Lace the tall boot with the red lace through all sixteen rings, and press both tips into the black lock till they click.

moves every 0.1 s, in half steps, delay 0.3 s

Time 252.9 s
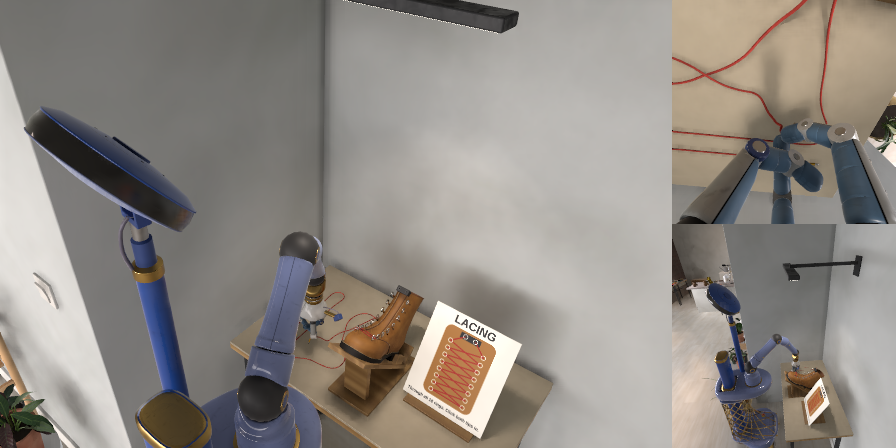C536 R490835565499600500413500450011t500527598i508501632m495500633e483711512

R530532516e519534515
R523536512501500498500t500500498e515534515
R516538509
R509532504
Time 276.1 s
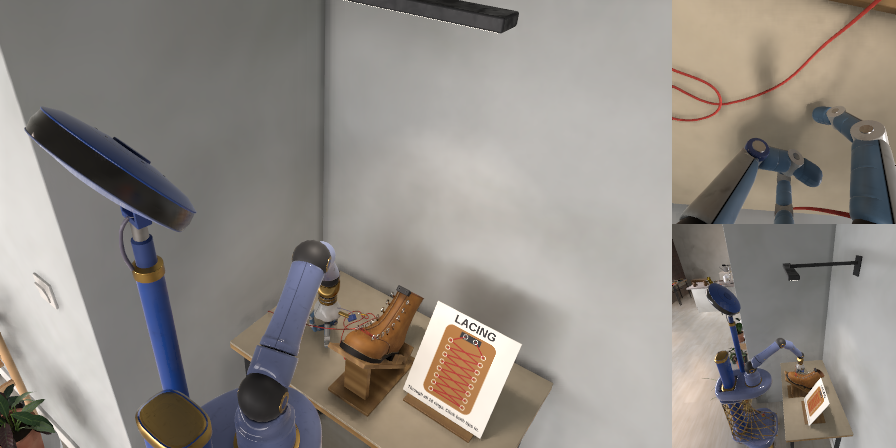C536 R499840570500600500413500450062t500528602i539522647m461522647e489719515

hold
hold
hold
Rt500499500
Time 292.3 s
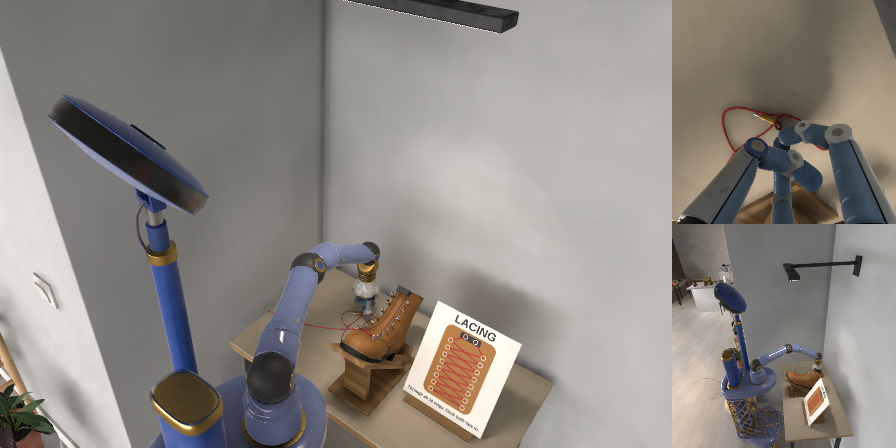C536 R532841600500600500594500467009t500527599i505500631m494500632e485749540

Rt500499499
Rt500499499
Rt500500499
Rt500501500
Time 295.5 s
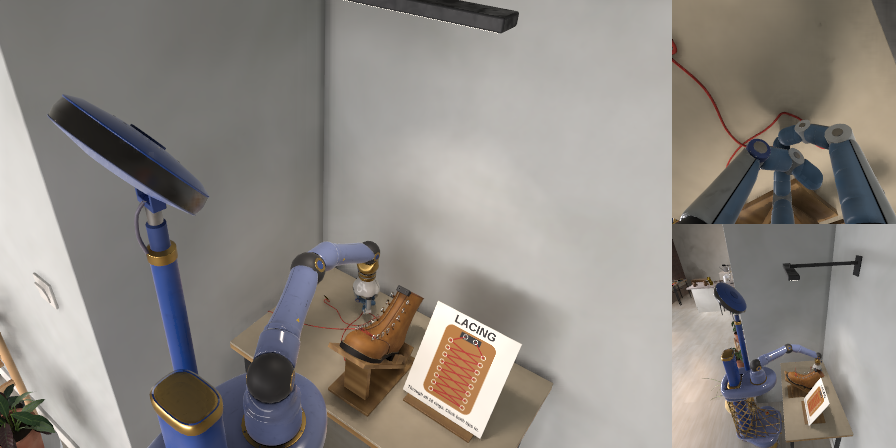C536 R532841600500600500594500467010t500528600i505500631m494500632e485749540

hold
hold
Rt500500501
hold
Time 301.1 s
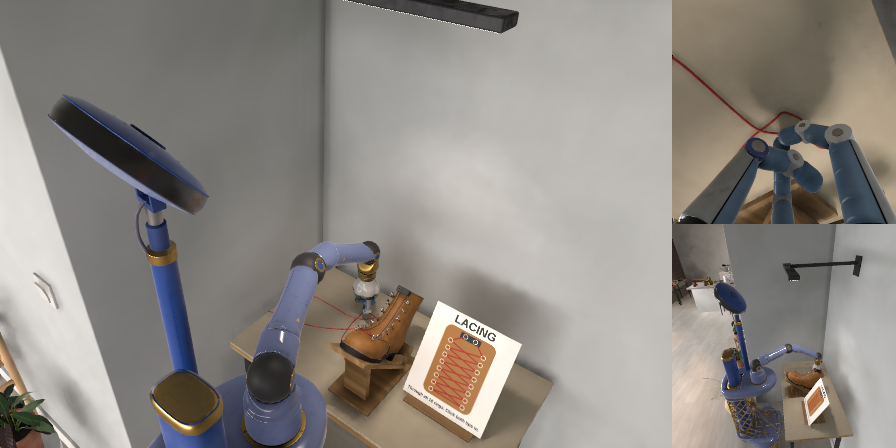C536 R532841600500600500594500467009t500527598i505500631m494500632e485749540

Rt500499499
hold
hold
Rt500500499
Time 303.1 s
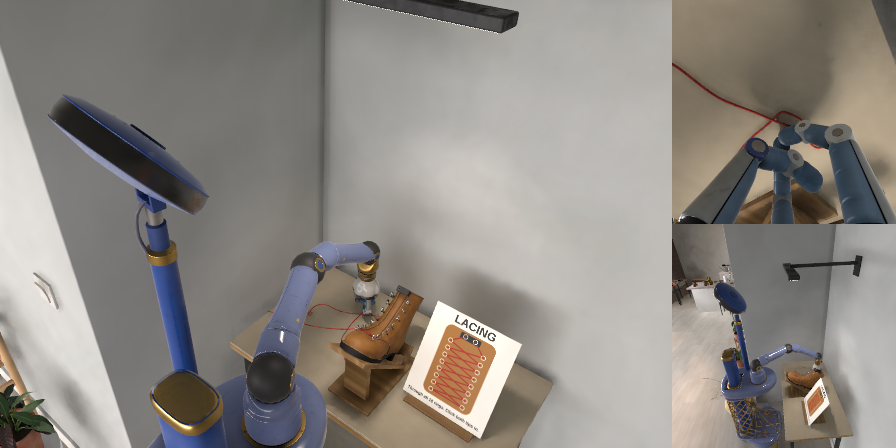C536 R532841600500600500594500467010t500527598i505500631m494500632e485749540

Rt500499499
Rt500499499
Rt500499499
Rt500500499
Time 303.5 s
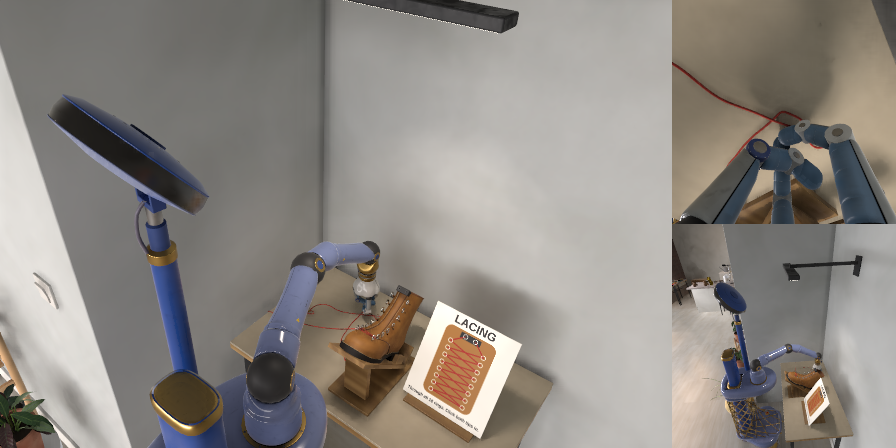C536 R532841600500600500594500467010t500528600i505500631m494500632e485749540

hold
hold
Rt500500501
hold
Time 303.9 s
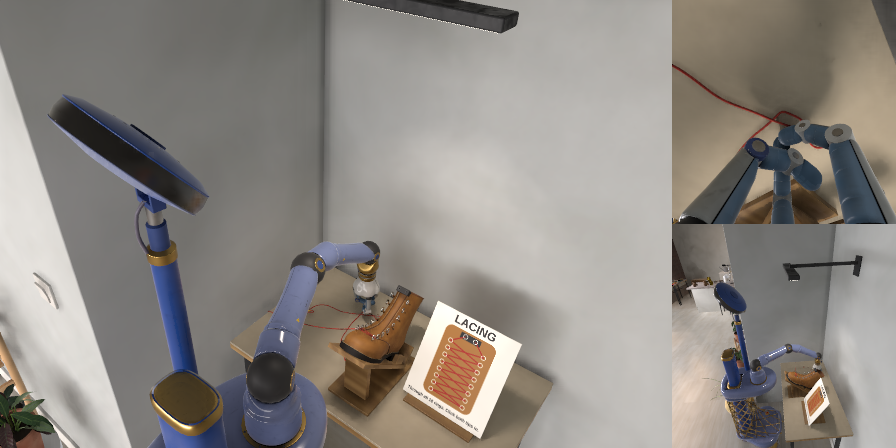C536 R532841600500600500594500467009t500527598i505500631m494500632e485749540

Rt500501502
hold
Rt500500498
Rt500499499
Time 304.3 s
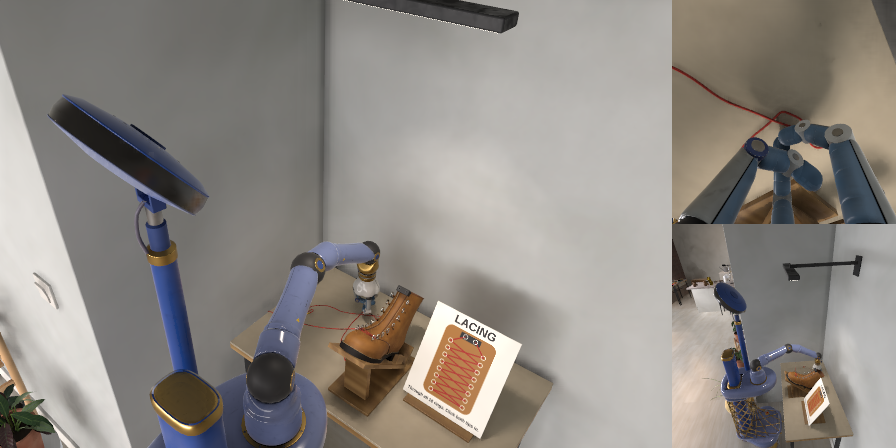C536 R532841600500600500594500467009t500527599i505500631m494500632e485749540

Rt500499499
Rt500499499
Rt500500499
hold
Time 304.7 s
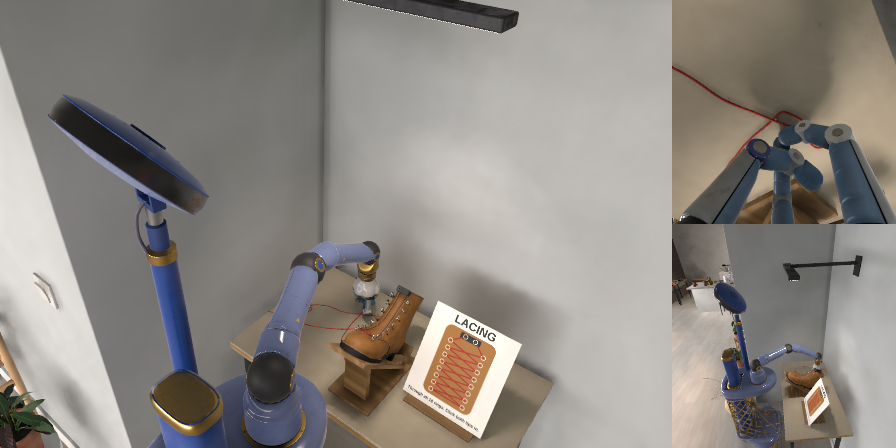C536 R532841600500600500594500467009t500527598i505500631m494500632e485749540

Rt500501501
Rt500501502
hold
hold
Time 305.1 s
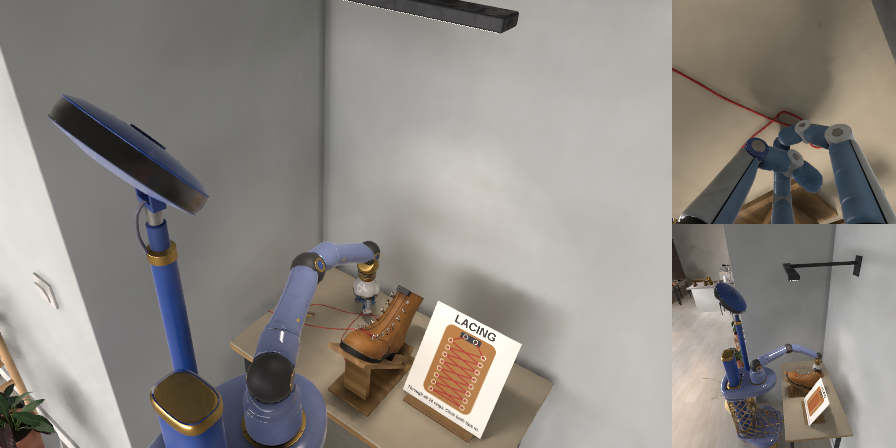C536 R532841600500600500594500467009t500527597i505500631m494500632e485749540

Rt500499499
Rt500499499
Rt500499499
Rt500500499
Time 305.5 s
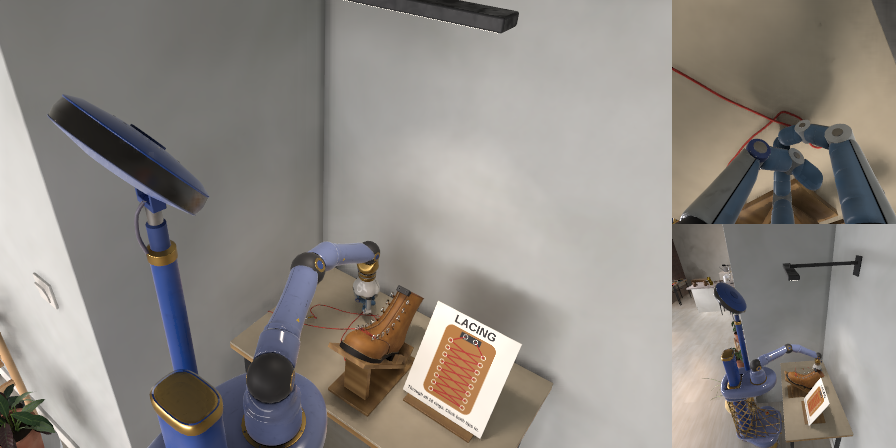C536 R532841600500600500594500467010t500528599i505500631m494500632e485749540

hold
hold
Rt500500501
Rt500500502
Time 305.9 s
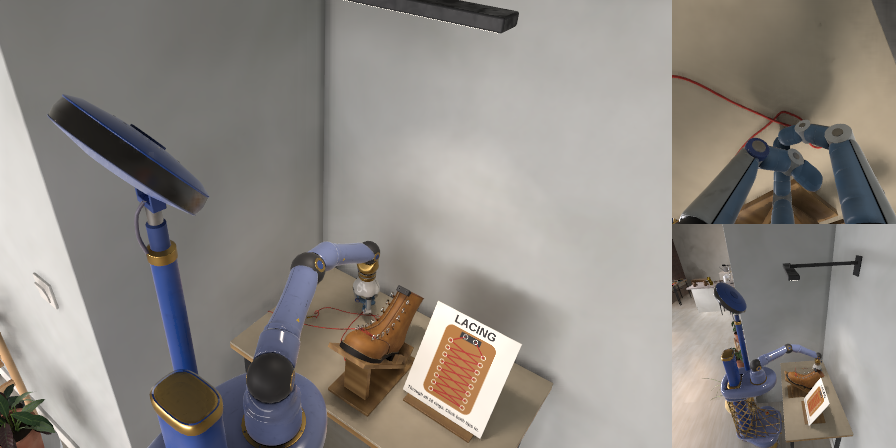C536 R532841600500600500594500467009t500527598i505500631m494500632e485749540

hold
hold
Rt500500498
hold
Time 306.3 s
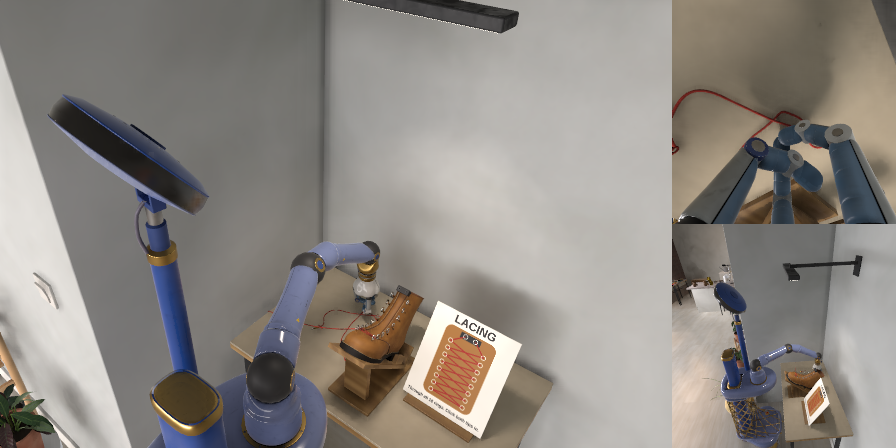C536 R532841600500600500594500467009t500527599i505500631m494500632e485749540

hold
hold
hold
Rt500500501
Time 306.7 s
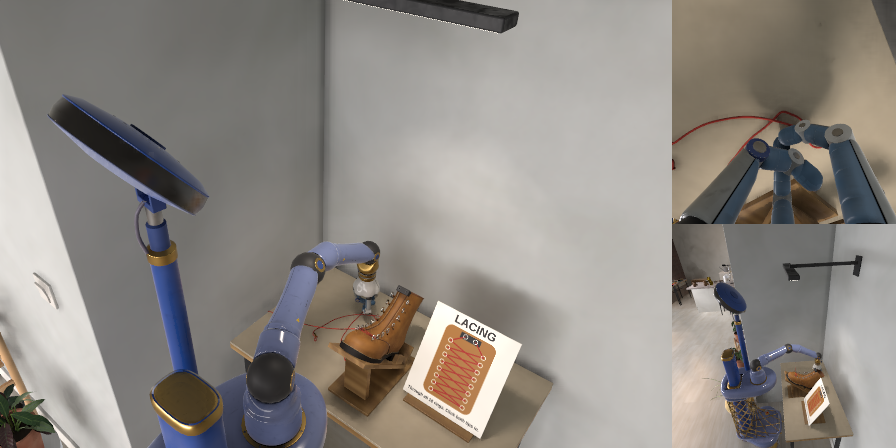C536 R532841600500600500594500467009t500527597i505500631m494500632e485749540

hold
Rt500500502
hold
hold
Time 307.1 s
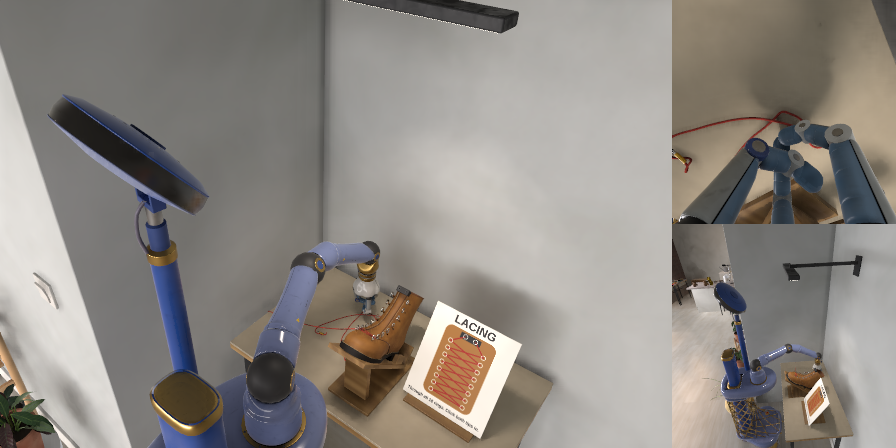C536 R532841600500600500594500467009t500527598i505500631m494500632e485749540

Rt500500498
hold
hold
hold
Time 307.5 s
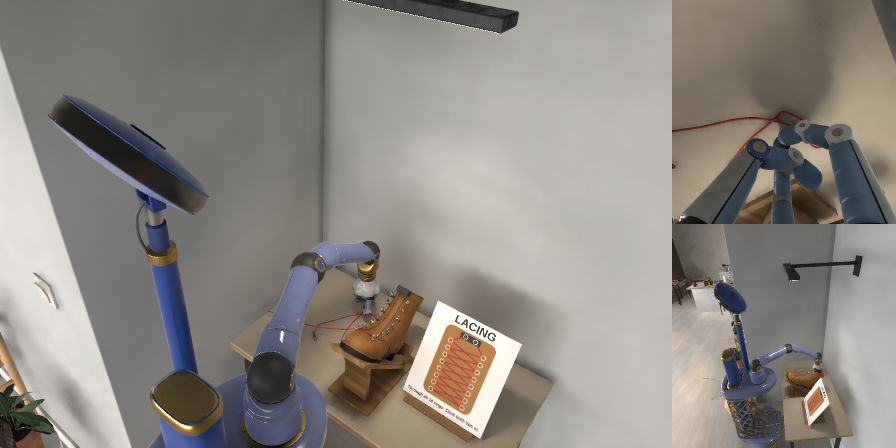C536 R532841600500600500594500467009t500527599i505500631m494500632e485749540

hold
Rt500500501
hold
Rt500500502
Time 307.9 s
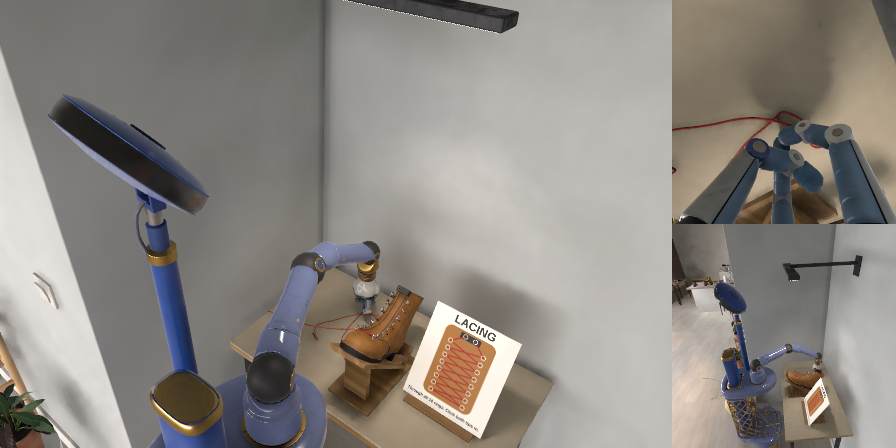C536 R532841600500600500594500467009t500527597i505500631m494500632e485749540

Rt500501502
hold
Rt500500498
Rt500499499
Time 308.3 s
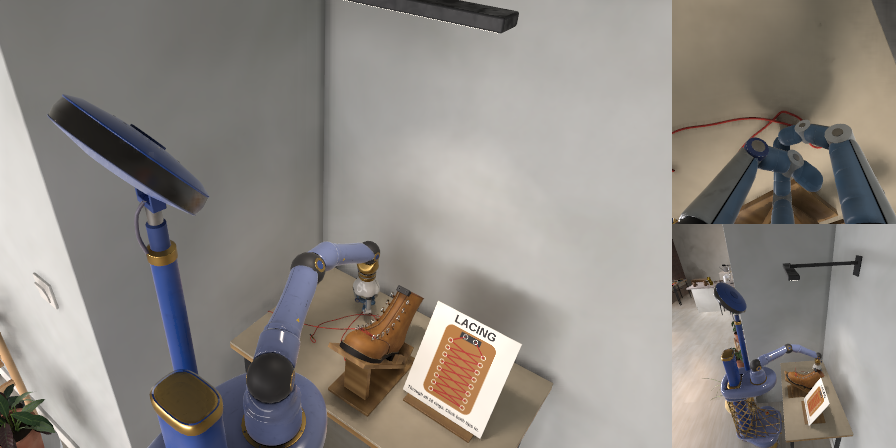C536 R532841600500600500594500467010t500527599i505500631m494500632e485749540

hold
Rt500499499
Rt500500499
Rt500501500
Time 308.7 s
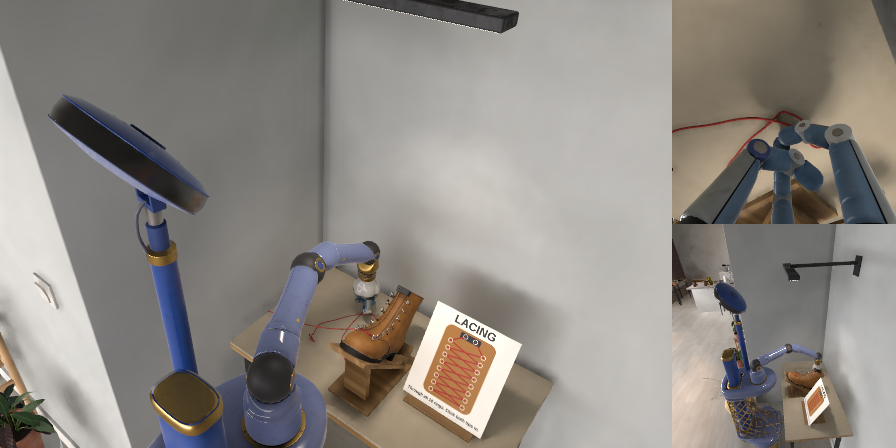C536 R532841600500600500594500467010t500527598i505500631m494500632e485749540

Rt500500501
Rt500500502
Rt500500502
hold
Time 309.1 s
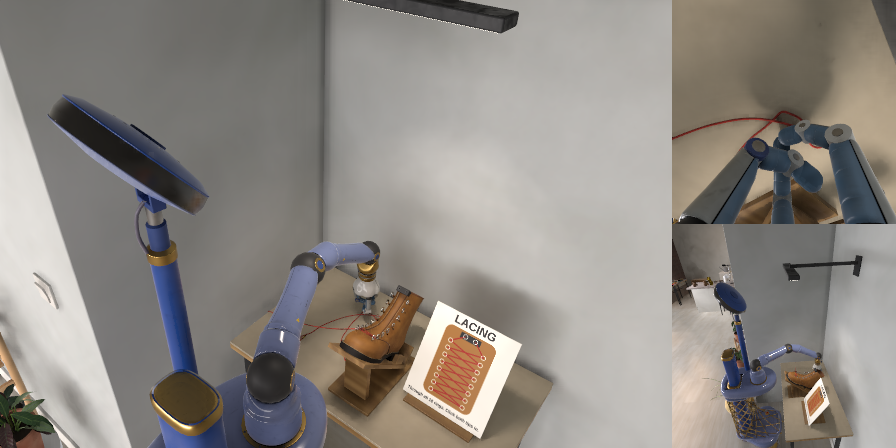C536 R532841600500600500594500467010t500527598i505500631m494500632e485749540

Rt500500498
Rt500499499
Rt500499499
Rt500500499
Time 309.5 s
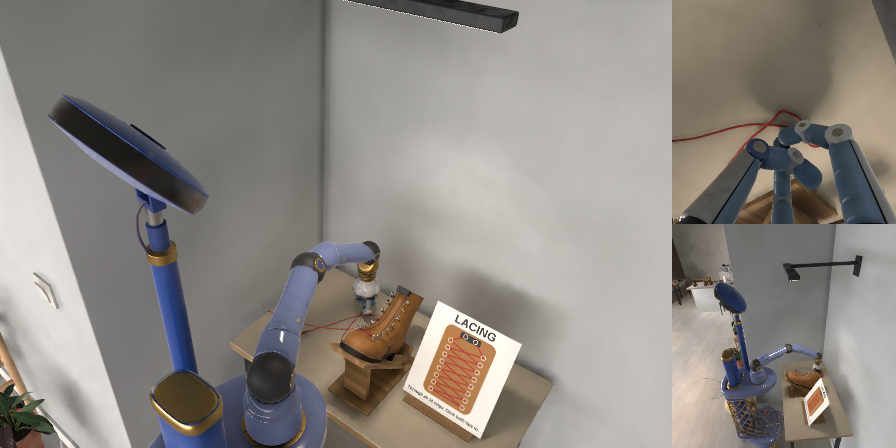C536 R532841600500600500594500467010t500527600i505500631m494500632e485749540

hold
hold
Rt500500501
Rt500500502
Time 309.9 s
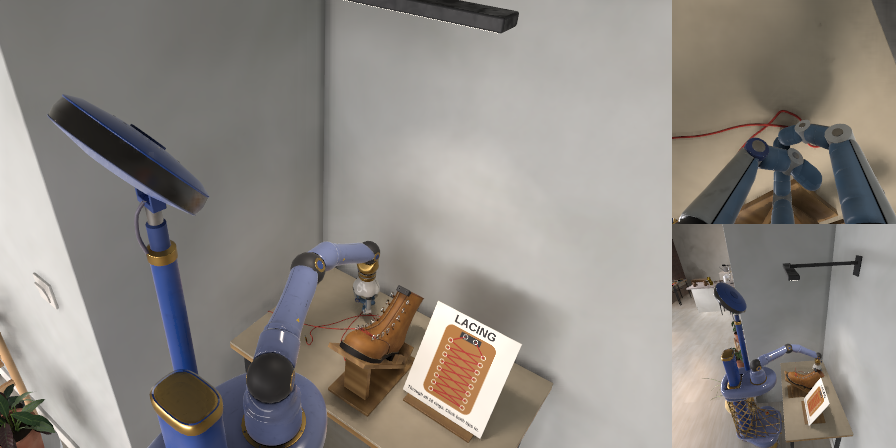C536 R532841600500600500594500467009t500527598i505500631m494500632e485749540

Rt500501502
hold
Rt500500498
Rt500499499
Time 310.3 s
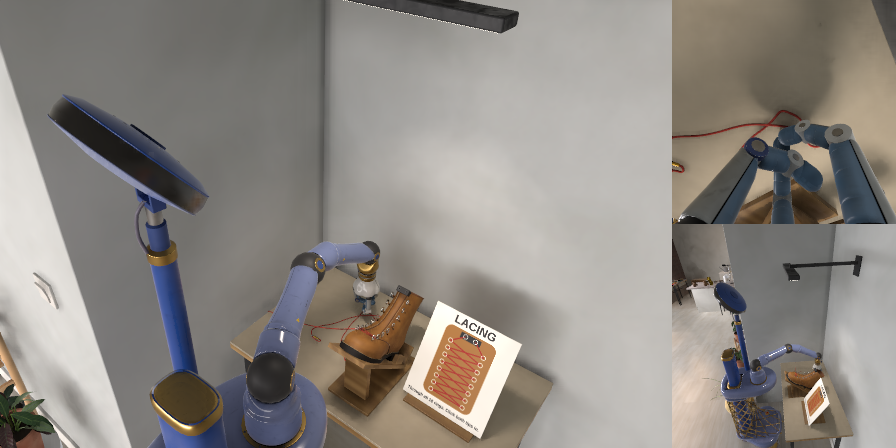C536 R532841600500600500594500467009t500527599i505500631m494500632e485749540

hold
Rt500499499
Rt500500499
Rt500501500
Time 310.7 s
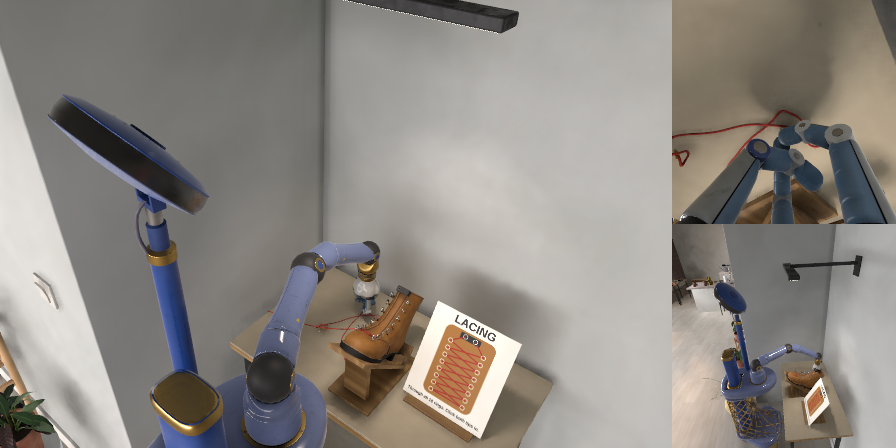C536 R532841600500600500594500467009t500527598i505500631m494500632e485749540

hold
Rt500500502
Rt500498505i497502500m504501500
R485496495t500474529i504505501m497504501
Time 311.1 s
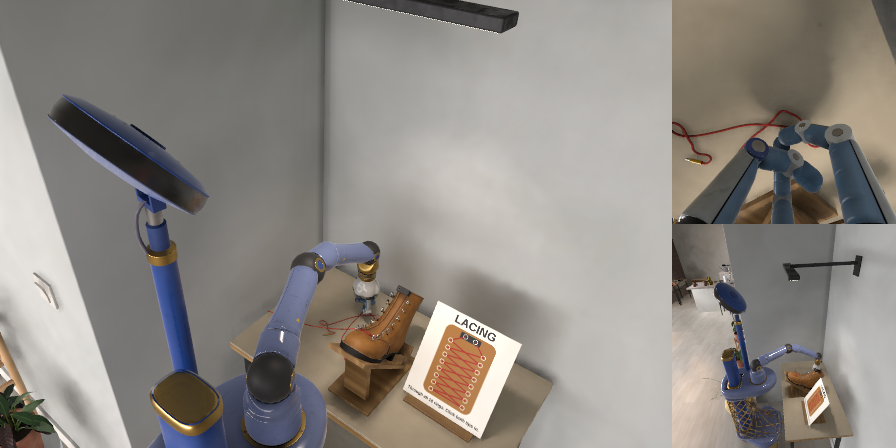C536 R532841600500600500594500467010t500527598i505500631m494500632e485749540

R463492485t500463531i509508501m492507500e455470502
R442488478500490500500t500457526i513509500m488508500
R432492471498476499500t500471511i511507500m489507500
R430498471498460499500t500483505m494505500
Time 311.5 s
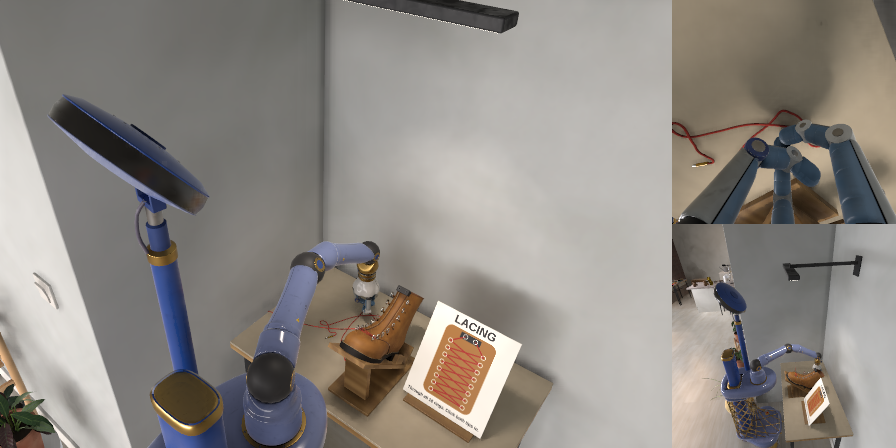C536 R530841599500600500594500467005t500516615i507502632m493503633e481746541

R434502470500446500500t500494501i503502500
R438506472500440500500i500501500m500501500
R438506472497438501500
R443506475497444501500
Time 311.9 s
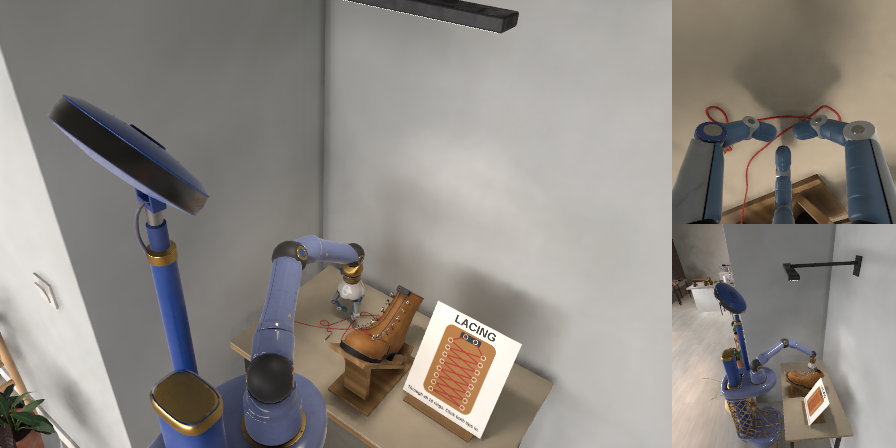C536 R515840593500600500599500488026t500480633i519510633m481510633e470735539

R456504480497454501500
R473502488500472500500
R489500495500488500500
hold
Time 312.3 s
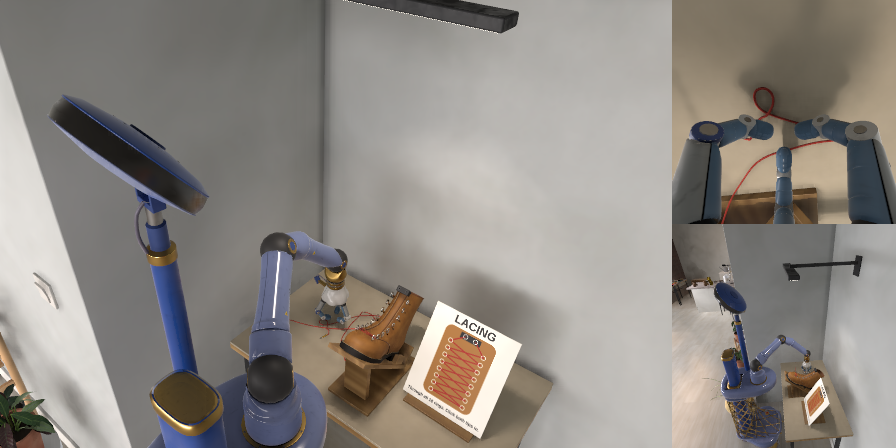C536 R503841588500600500595500531027t500479633i519511633m481511633e465728536

R500500500
hold
hold
hold
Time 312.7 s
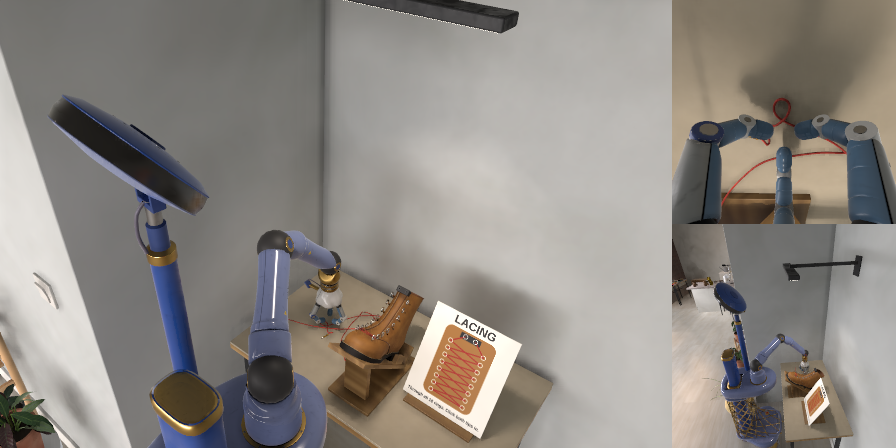C536 R500841587500600500592500539027t500479633i519511633m481511633e464727536

hold
hold
hold
hold
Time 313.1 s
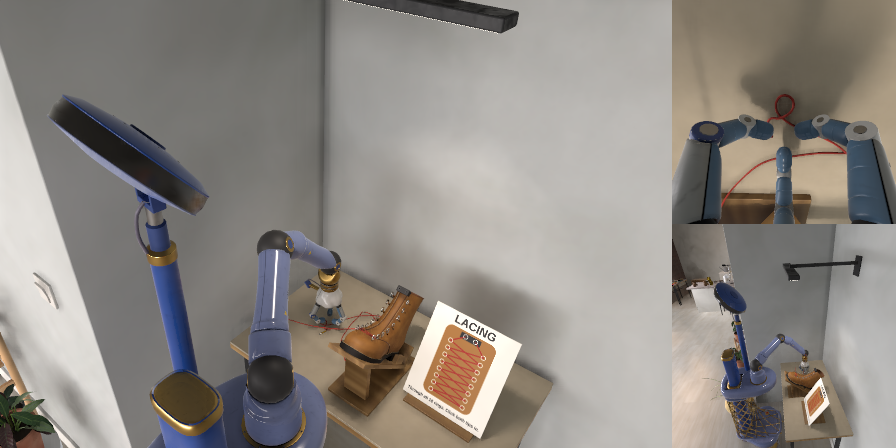C536 R500841587500600500592500539027t500479633i519511633m481511633e464727536

hold
hold
hold
hold
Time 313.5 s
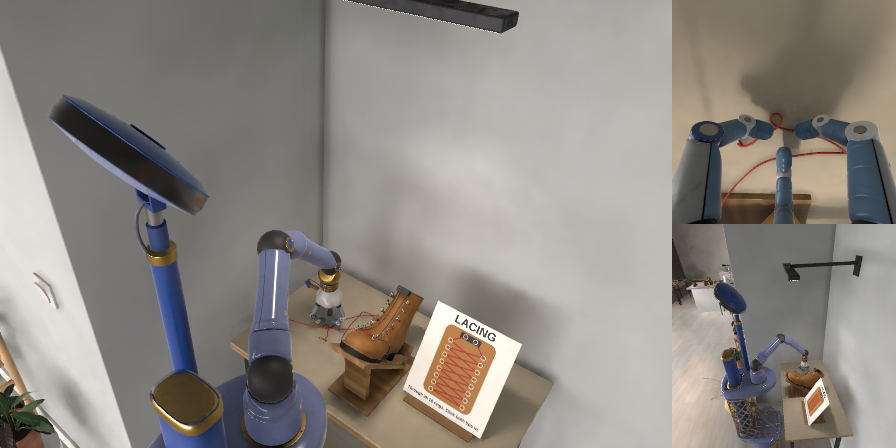C536 R500841587500600500592500539027t500479633i519511633m481511633e464727536

hold
hold
hold
hold
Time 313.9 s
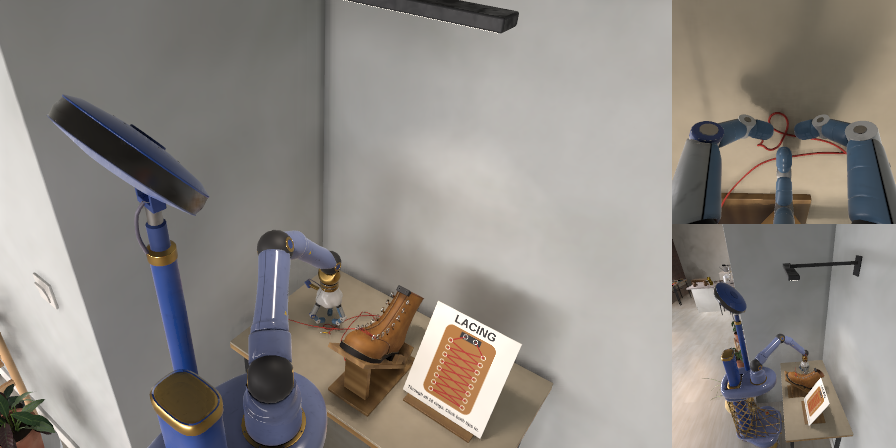C536 R500841587500600500592500539027t500479633i519511633m481511633e464727536

hold
hold
hold
hold
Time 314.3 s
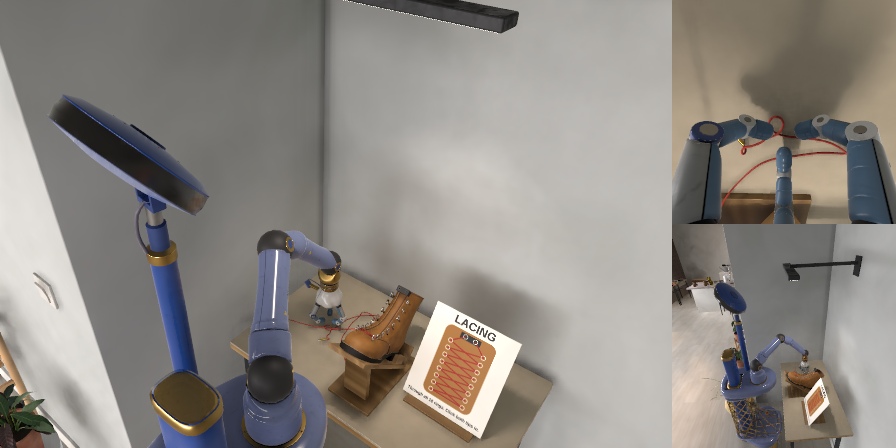C536 R500841587500600500592500539027t500479633i519511633m481511633e464727536

hold
hold
hold
hold
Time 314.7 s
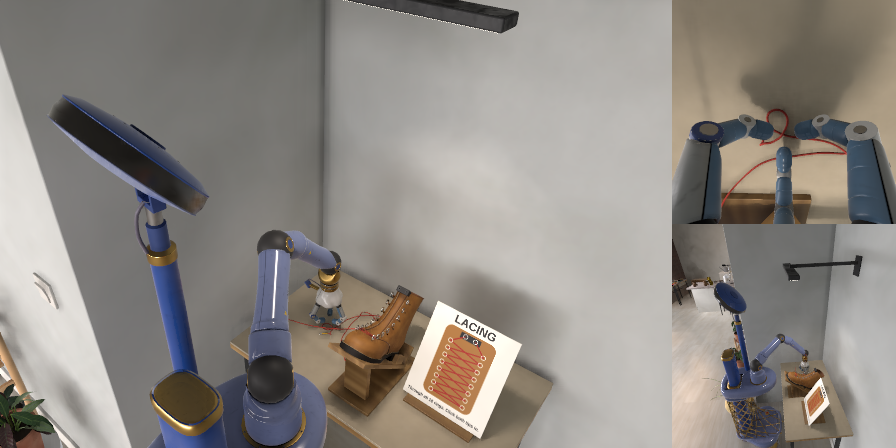C536 R500841587500600500592500539027t500479633i519511633m481511633e464727536

hold
hold
hold
hold
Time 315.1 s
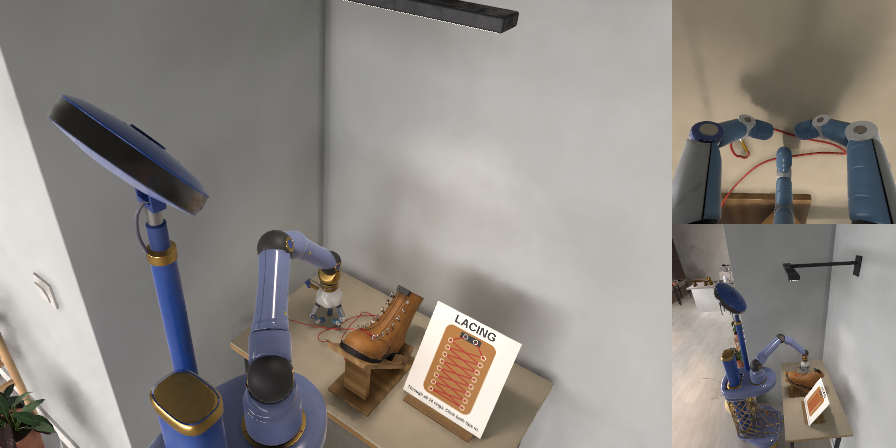C536 R500841587500600500592500539027t500479633i519511633m481511633e464727536

hold
hold
hold
hold
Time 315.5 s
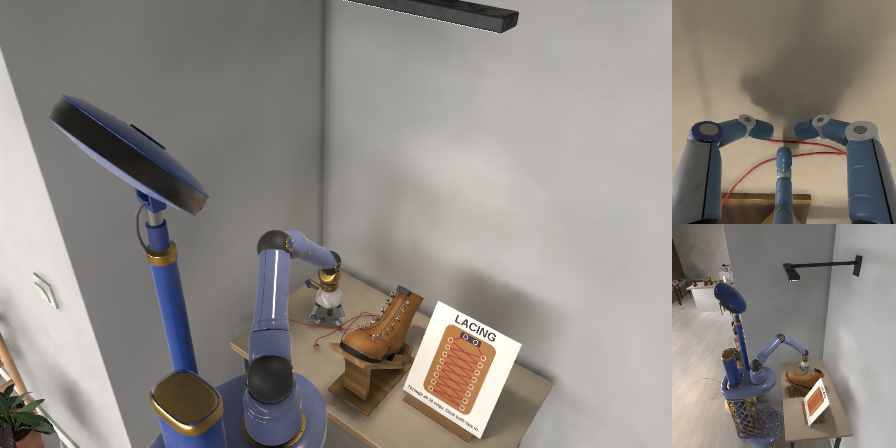C536 R500841587500600500592500539027t500479633i519511633m481511633e464727536

hold
hold
hold
hold
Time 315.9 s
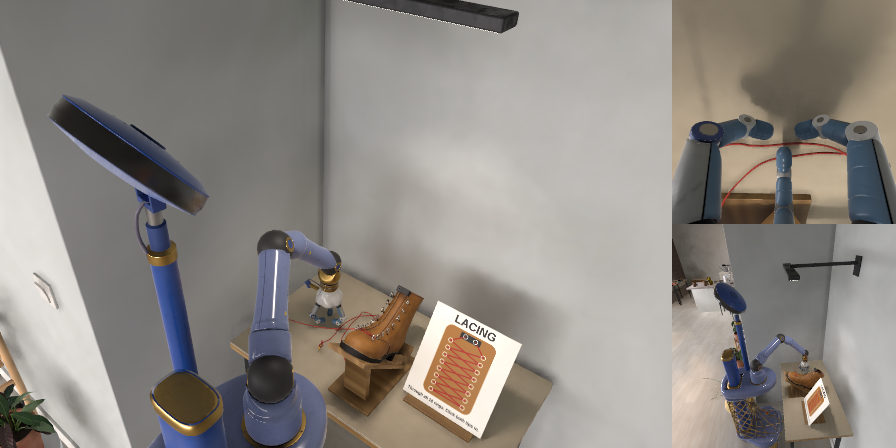C536 R500841587500600500592500539027t500479633i519511633m481511633e464727536

hold
hold
hold
hold
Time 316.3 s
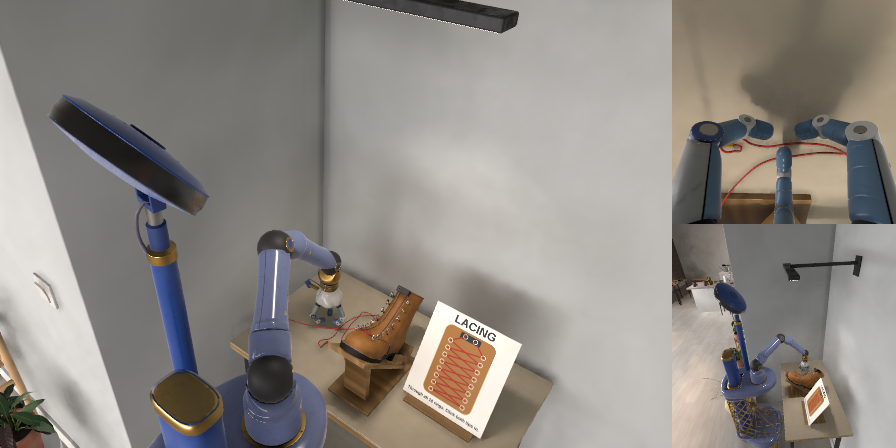C536 R500841587500600500592500539027t500479633i519511633m481511633e464727536

hold
hold
hold
hold
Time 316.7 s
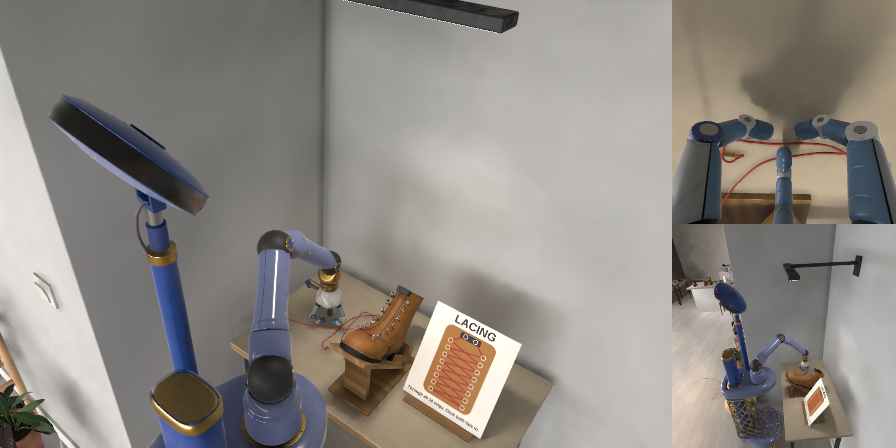C536 R500841587500600500592500539027t500479633i519511633m481511633e464727536

hold
hold
hold
hold
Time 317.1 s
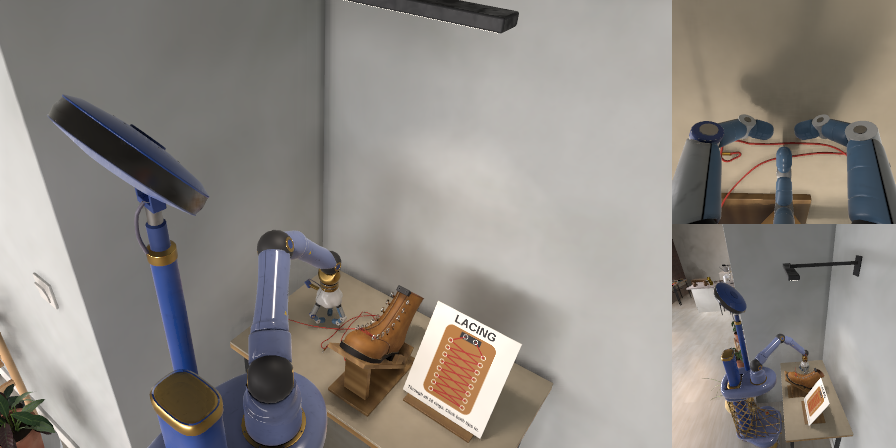C536 R500841587500600500592500539027t500479633i519511633m481511633e464727536

hold
hold
hold
hold
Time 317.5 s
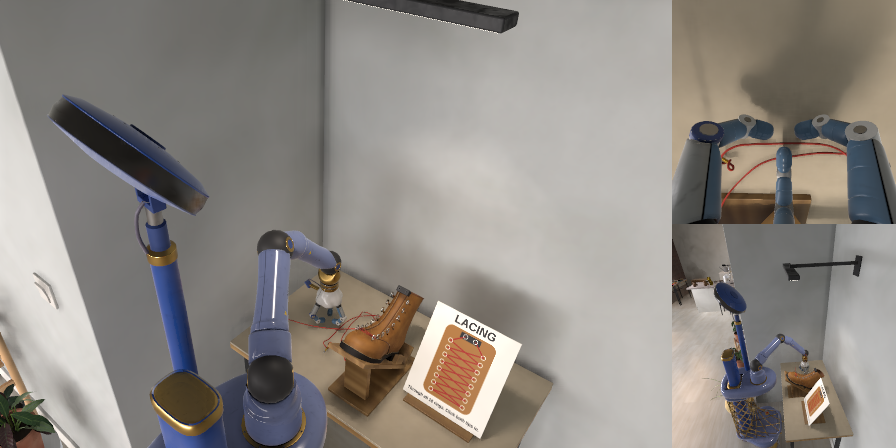C536 R500841587500600500592500539027t500479633i519511633m481511633e464727536

hold
hold
hold
hold
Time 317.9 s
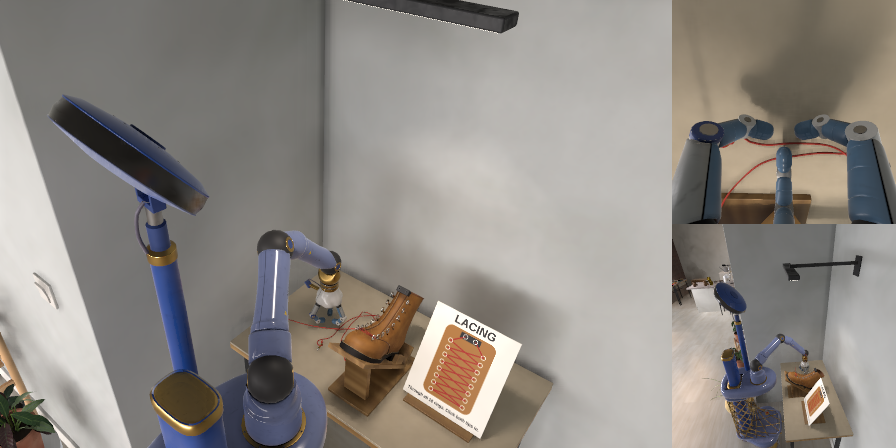C536 R500841587500600500592500539027t500479633i519511633m481511633e464727536

hold
hold
hold
hold
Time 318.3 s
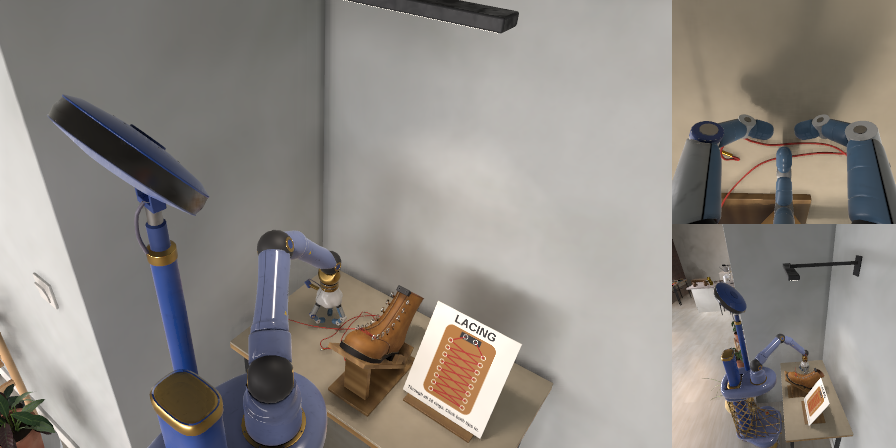C536 R500841587500600500592500539027t500479633i519511633m481511633e464727536

hold
hold
hold
hold
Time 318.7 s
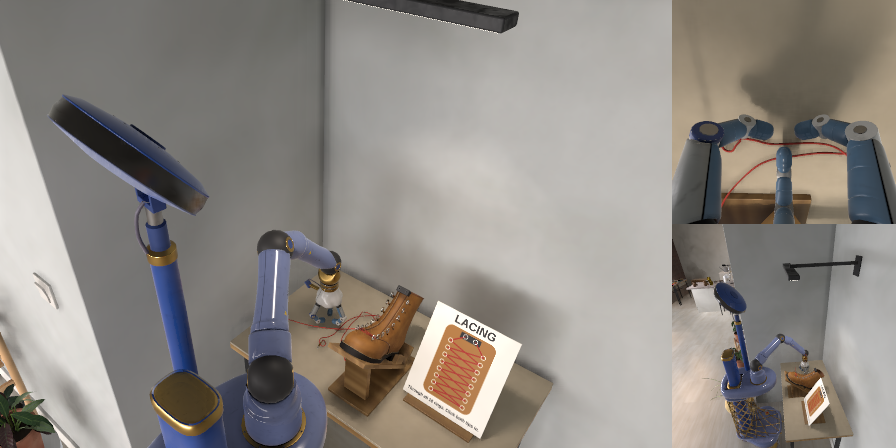C536 R500841587500600500592500539027t500479633i519511633m481511633e464727536

hold
R508502497500522500500
R514506493500548500500
R522508490500570500500e490516507
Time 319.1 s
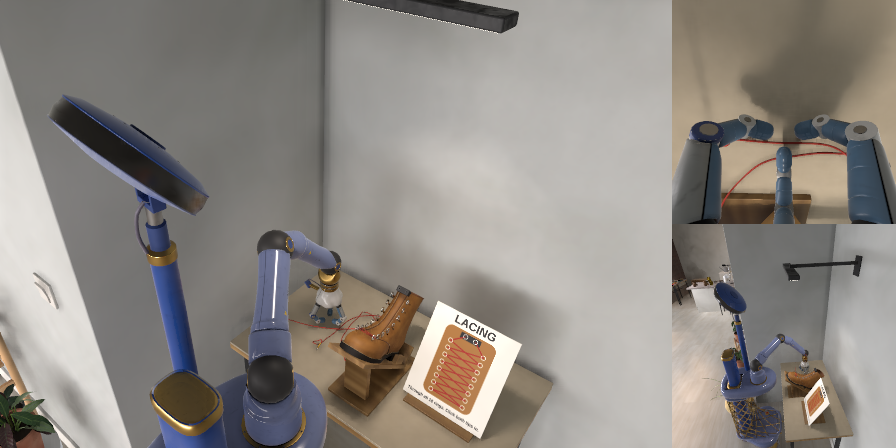C536 R500841587500600500592500539027t500479633i519511633m481511633e464727536

R525508487500584500500e488520508
R527508488501590498500
R527510488501588498500
R522508490501570498500
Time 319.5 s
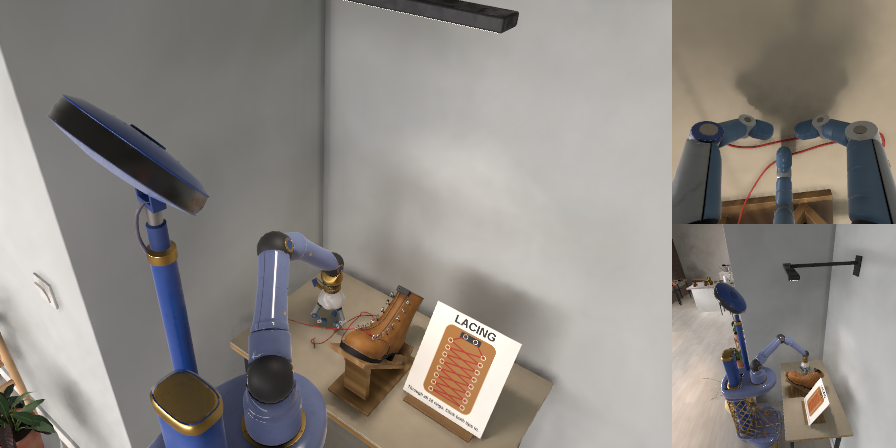C536 R504843585500600500600500501027t500479633i519511633m482511633e463730537

R515504491500550500500
R508500497500526500500
hold
hold
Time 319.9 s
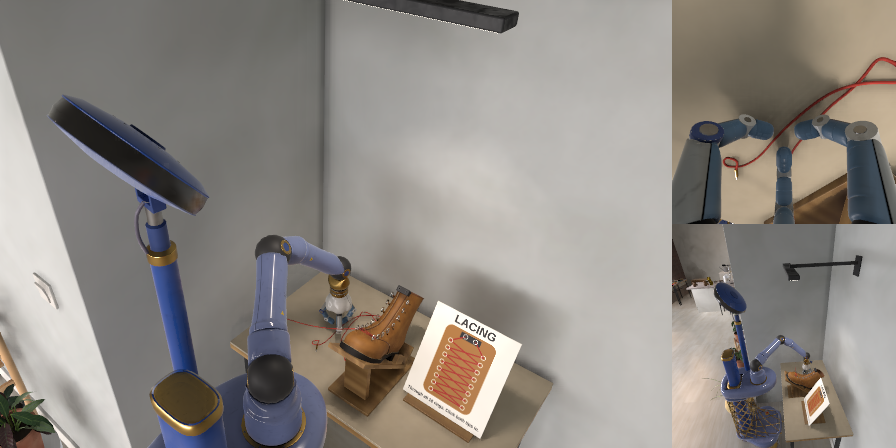C536 R509845583500600500583500444027t500479633i519511633m482511633e462733538

hold
hold
R499508502500500500500
R498516504500502500500
